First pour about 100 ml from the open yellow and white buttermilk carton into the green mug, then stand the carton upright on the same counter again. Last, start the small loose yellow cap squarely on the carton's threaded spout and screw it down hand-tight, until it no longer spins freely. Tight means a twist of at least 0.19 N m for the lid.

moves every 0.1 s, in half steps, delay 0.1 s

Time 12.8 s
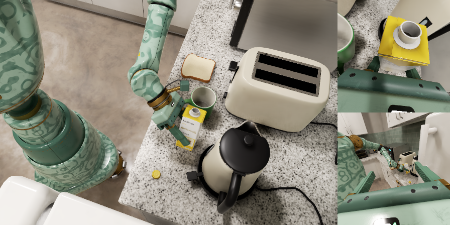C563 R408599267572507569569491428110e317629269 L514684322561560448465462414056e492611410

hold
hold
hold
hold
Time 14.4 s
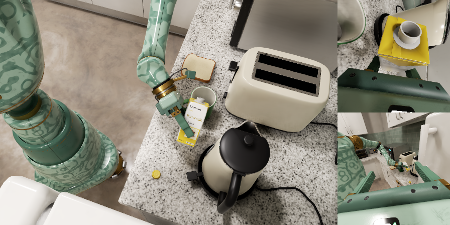C563 R408599267572507569569491428110e317629269 L515677323553548430491421439056e492604416

L503480509471494521500
L502480508471496521500
L503478507472496519500
L501482506475496519500
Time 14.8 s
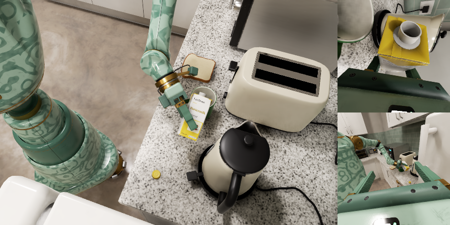C563 R408599268572507569569491428110e317629269 L515674325548540422506410457056e492600418

L501484503478498514500
L500486500482498509500
L498488499483498507500
L497488501483500507500
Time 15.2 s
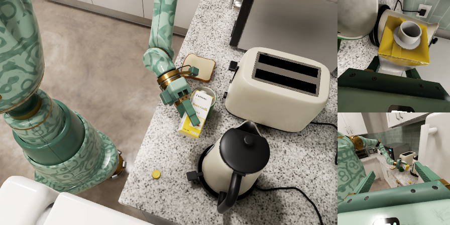C563 R408599268572507569569491428110e317629269 L516671325546532417516405472056e492598419

L497486501480500508500
L499482502480500508500
L499482502480500508500
L499484502485500504500
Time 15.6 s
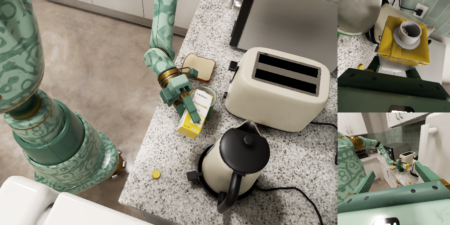C563 R408599268572507569569491428110e317629269 L516668325544523413523404486056e492600419

L499490502491500503500
L500492500493500503500
L500492500494500501500
L499492502496500499500
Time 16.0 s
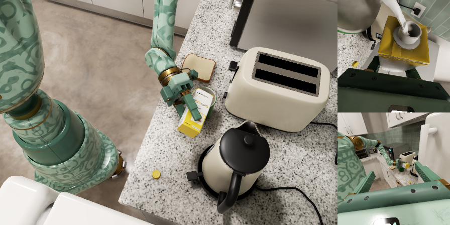C563 R408599268572507569569491428110e317629269 L516666325544518412525403493056e492600419

L499492502496500502500
L499492502496500502500
L499492502494500501500
L499494502494500501500
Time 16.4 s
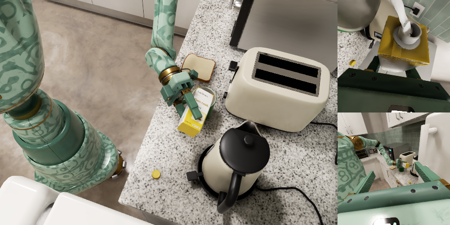C563 R408599268572507569569491428110e317629269 L516665325543515411527404496056e492600419

L499494502494500501500
L499492502
L499492502496500502500
L499492502494500501500
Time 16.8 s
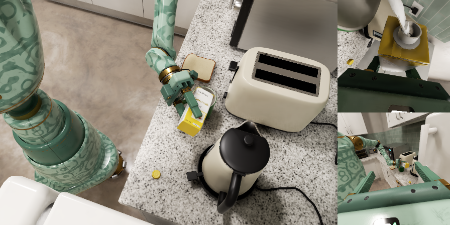C563 R408599268572507569569491428110e317629269 L516664326543513411528404500056e491600420

L499494502494500501500
L499494502496500502500
L501492503496500502500
L501492503494500501500
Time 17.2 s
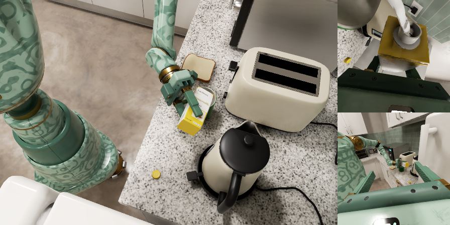C563 R408599268572507569569491428110e317629269 L516664326543510410530405503056e491601420

L499492502494500501500
L499494502
L499492502496500502500
L499492502494500501500
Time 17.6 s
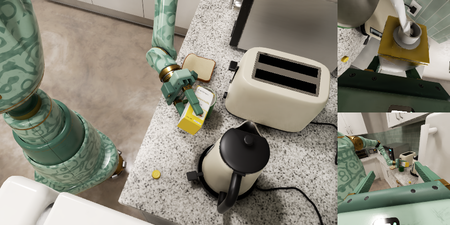C563 R408599268572507569569491428110e317629269 L516662326543508410531405507056e491600420

L499494502494500501500
L499494502494500501500
hold
L500502500504500498500
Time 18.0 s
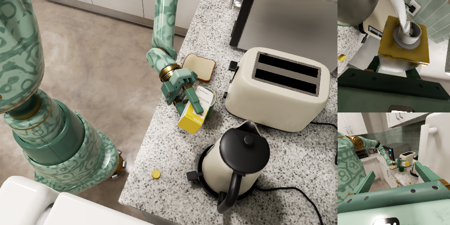C563 R408599268572507569569491428110e317629269 L516661326543504410532406511056e491601420

L497510498513500495500
L496520495524500490500
L496526495532500486500
L498528496536500483500
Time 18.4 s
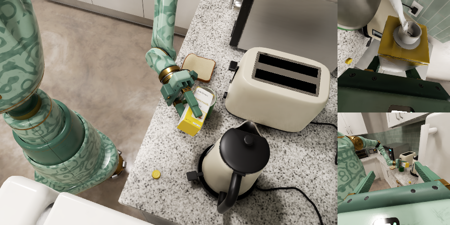C563 R408599268572507569569491428110e317629269 L516665326543513411527404499056e491601420

L498524499537500485500
L499520502536500486500
L499518502536500483500
L499518502534502480500
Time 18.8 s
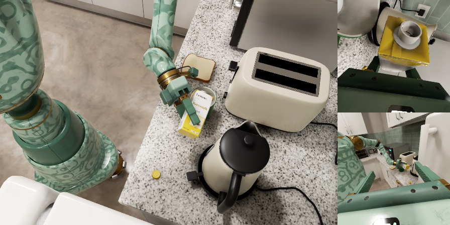C563 R408599268572507569569491428110e317629269 L516671325546532417517405473056e492599419

L497516498533504477500
L498516496532504476500
L497516493532504476500
L493516493530506477500
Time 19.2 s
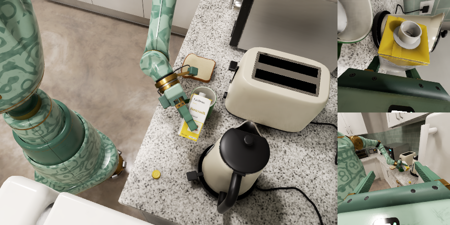C563 R408599268572507569569491428110e317629269 L515675325550543425501413451056e492600418

L493512493528506481500
L496512492525506481500
L496512492526506479500
L496514492528506481500
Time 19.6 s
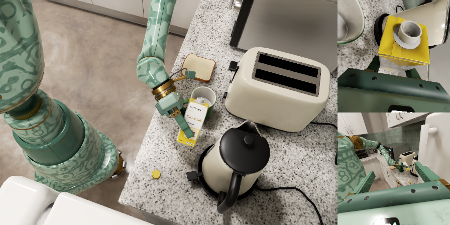C563 R407599268572507569569491428110e317629269 L515678323554550433487426434056e492605416

L497512493527506482500
L496512495527508482500
L497510498527508482500
L497510498526508484500
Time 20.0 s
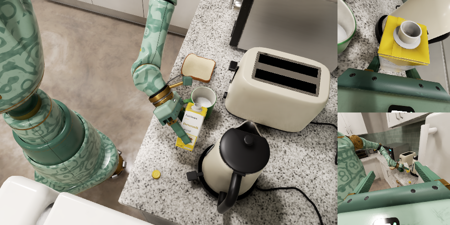C563 R408599267572507569569491428110e317629269 L514682321558556441474444422056e491609413

L498510499526506484500
L498506499521506488500
L497502501514504490500
hold
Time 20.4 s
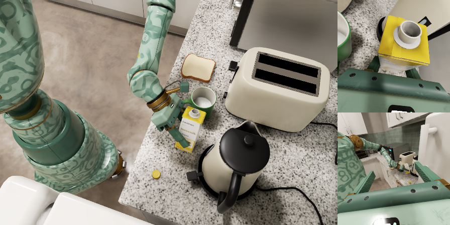C563 R408599267572507569569491428110e317629269 L514684321561559448465460415056e491613411

hold
L499496502500500500500
hold
hold
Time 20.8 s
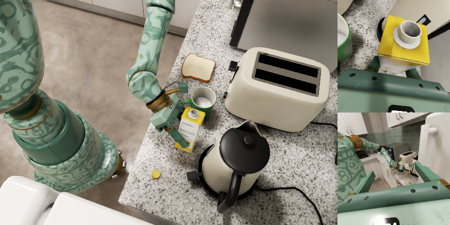C563 R408599268572507569569491428110e317629269 L514684321562559448465462414056e491613410

L495500504506496499500
L490502510512490496500
L483504515519486494500e496520481
L477508518522482493500
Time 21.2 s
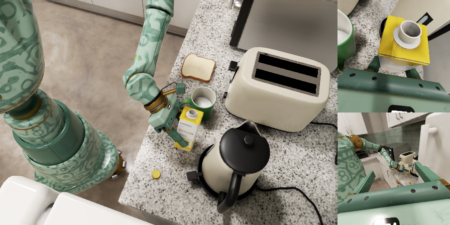C563 R408599268572507569569491428110e317629269 L513685322565561455468468411056e491615409

L475508522526480494500
L474508523527478492500
L475508522527478492500
L476512520525480493500
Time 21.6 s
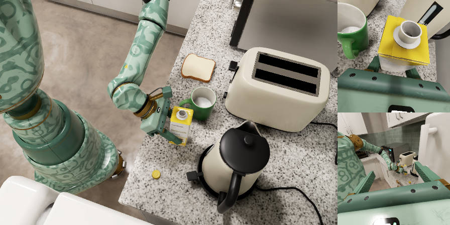C563 R408599268572507569569491428110e317629269 L507687327573565477481487403056e488622404

L483522515519486494500
L489532509512492496500
L495528504506496499500
L498518503
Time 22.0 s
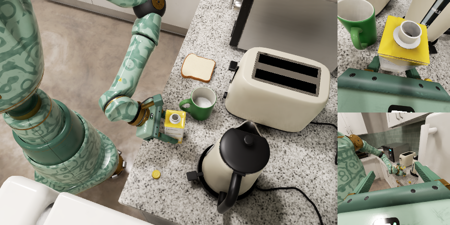C563 R407599267572507569569491428110e317629269 L505693329576564492489500401056e484631399

L499510502
L497508501
hold
hold
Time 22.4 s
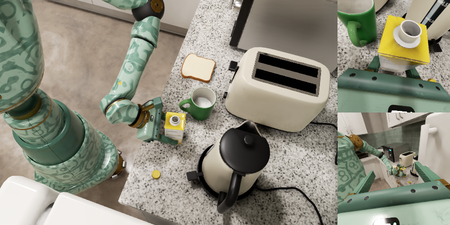C563 R407599268572507569569491428110e317629269 L505695329576564492490500401056e483633398

hold
hold
hold
L500502500500500500522
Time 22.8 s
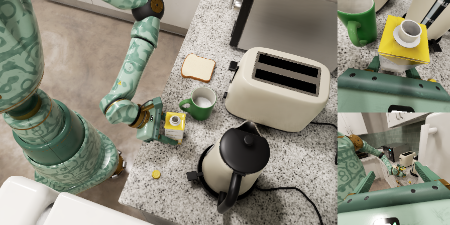C563 R407599268572507569569491428110e317629269 L505695329576564492490500401056e483633398

hold
hold
hold
L491488503
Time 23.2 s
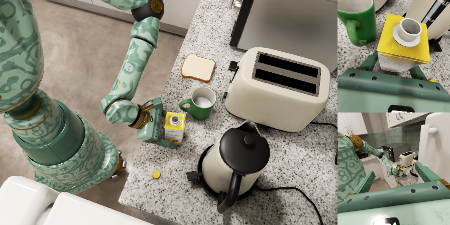C563 R407599267572507569569491428110e317629269 L505696329576564492490500401078e483633398

L476472503
L459450503
L445428506
L442412503502498501500
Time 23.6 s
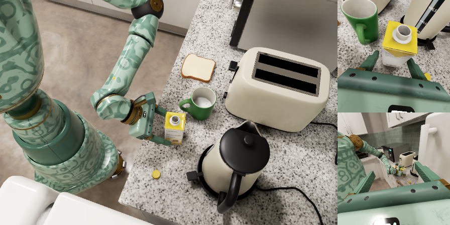C563 R407599268572507569569491428110e317629269 L498688330576564492489500401078e482633399

L448402501501498503500
L463416484499496512500e479528485
L480448462500492524500e479532461
L492476445500490534500
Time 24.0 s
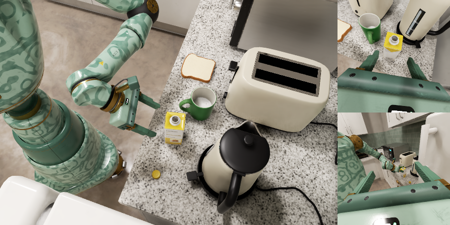C563 R407599268572507569569491428110e317629269 L488670328572569493491499400078e479637400

L496486439501490537500
L493488439500490539500e492510431
L493490439498490538500e518482432
L495488441498490538500e533460438
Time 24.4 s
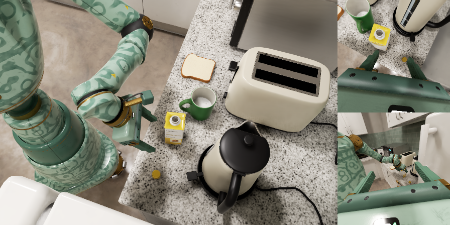C563 R407599267572507569569491428110e317629269 L487667315550586498499498400078e475642386

L495488441498490538500e535452442
L497498444497490539500e526458452
L502518455497490539500e511476466
L507548469498490538500e490504479
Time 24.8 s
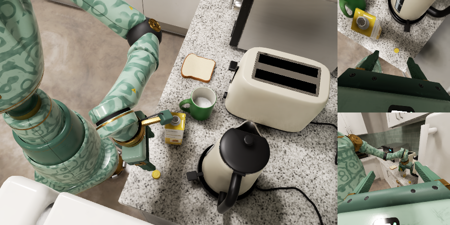C563 R407599267572507569569491428110e317629269 L487666303525597500507498400078e481634374

L513580482498492535500e474528489
L515596493498494528500e468538497
L508592498499496516500
L502572504
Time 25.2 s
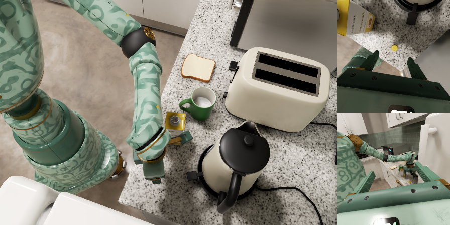C563 R407599267572507569569491428110e317629269 L489683299501600501512501401078e477637370

L499546504
L501524503498500499500
hold
hold
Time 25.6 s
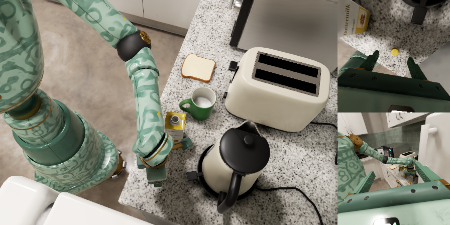C563 R407599268572507569569491428110e317629269 L489691299500600500513500401078e474640370

hold
hold
hold
L498514499500500500466
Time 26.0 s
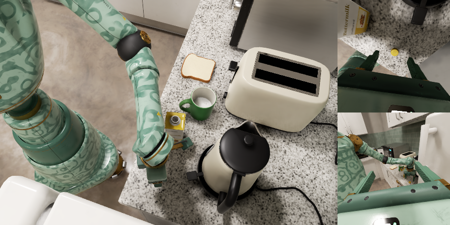C563 R407599268572507569569491428110e317629269 L489691299500600500513500401078e474640370

L498528496
L498532496
L498526499
L500522500
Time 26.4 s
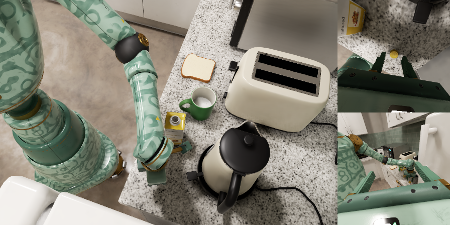C563 R407599267572507569569491428110e317629269 L489697298500600500513500401044e473641369

L500520500
L500516500
L499512502
L499506502
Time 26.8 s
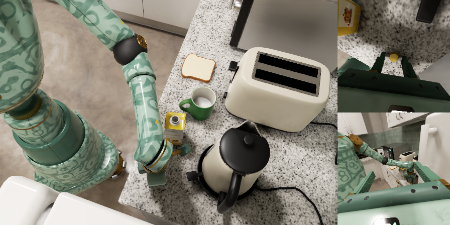C563 R407599267572507569569491428110e317629269 L489701298500600500513500401044e471642369

hold
L500500500
hold
hold
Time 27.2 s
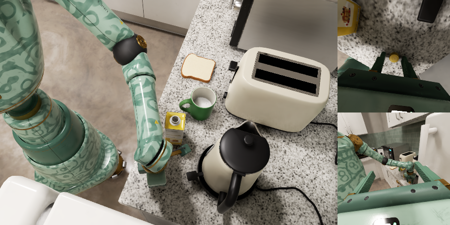C563 R407599268572507569569491428110e317629269 L489701298500600500513500401044e471643369

hold
L500498500500500500460
L500498500500500500460
L499500502500500500460
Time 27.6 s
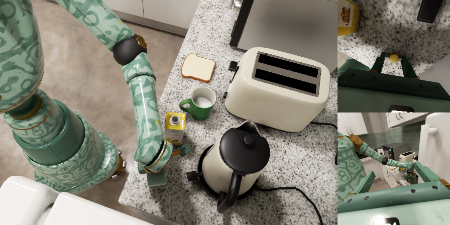C563 R407599268572507569569491428110e317629269 L489701298500600500513500401030e471643369

L499500502500500500490
L502488501500498500490
L502468501500498500490
L500444500500490500500
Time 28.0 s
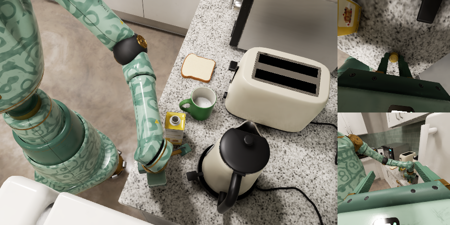C563 R407599267572507569569491428110e317629269 L489700298500600500514500401026e471642369

L498428499500476500500
L500420500500468500500
L500418500500464500500
L500416500502464501500e523474492
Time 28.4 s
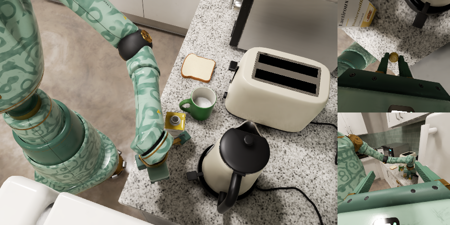C563 R407599267572507569569491428110e317629269 L489685298501600499531499405026e475639370

L500416500502464501500e527468489
L500416500502462501500e533458491
L500418500502462501500
L503430509500462500500
